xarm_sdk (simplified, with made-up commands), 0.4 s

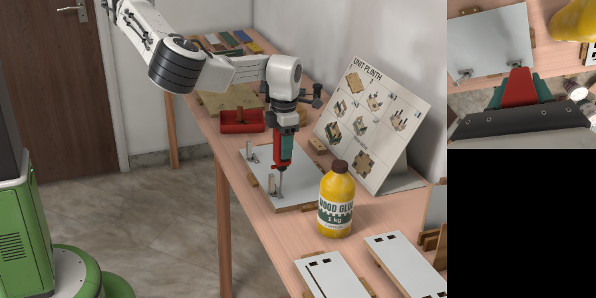R 668 -229 159, -1 -2 -100, 1 -100 2, 46. Camera 204 -1327 864, 23 83 -51, 96 -28 -3
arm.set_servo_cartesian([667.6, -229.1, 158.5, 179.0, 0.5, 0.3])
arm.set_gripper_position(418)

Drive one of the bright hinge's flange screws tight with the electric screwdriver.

arm.set_servo_cartesian([667.1, -229.6, 151.9, 178.7, 0.2, 0.2])
arm.set_gripper_position(331)
